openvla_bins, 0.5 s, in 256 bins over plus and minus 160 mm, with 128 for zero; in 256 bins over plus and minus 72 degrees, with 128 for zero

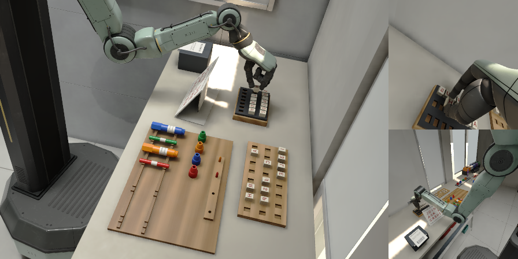R 214 -151 1293, -6 75 66, 96 22 -16, 6, tips 20 39 148, 21 72 150, 8 54 76, -13 52 68. Base. Camera 805, 11 -74 -67

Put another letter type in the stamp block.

127 131 132 128 128 129 0 128 128 128 128 128 128 128 128 128 128 128 128 128 128 128
